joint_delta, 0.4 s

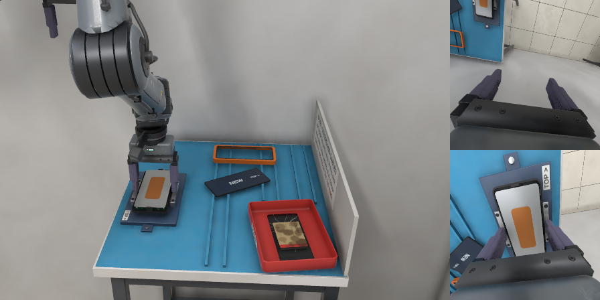R joints -34 8 1 96 -15 -62 16, 182 -279 41, 0 0 -100, 0 100 0, 81. L joints 15 -8 -45 98 11 -115 36, 387 -65 340, 0 0 -100, 0 100 0, 94. Torso joints 698. Base. Camera -737 -472 655, 87 3 -49, 4 -100 2

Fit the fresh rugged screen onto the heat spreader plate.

R500521530525413485460500 L500499500499500500500500 B500500500
